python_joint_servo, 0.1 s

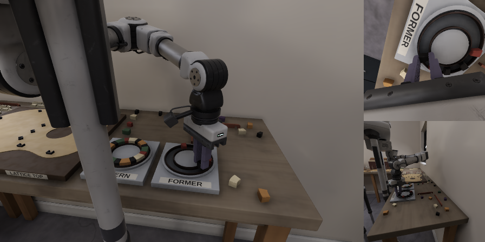R joints 27 99 98 130 88 78 89, 230 -368 911, 0 0 -100, 91 41 0, 19. Torso joints 673. Base. Camera -157 -253 1220, 89 -14 -44, -14 -99 2
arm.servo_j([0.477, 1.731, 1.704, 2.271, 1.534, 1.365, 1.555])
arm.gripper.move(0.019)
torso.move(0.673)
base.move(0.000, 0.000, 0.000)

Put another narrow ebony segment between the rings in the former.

arm.servo_j([0.476, 1.729, 1.709, 2.269, 1.539, 1.362, 1.556])
arm.gripper.move(0.000)
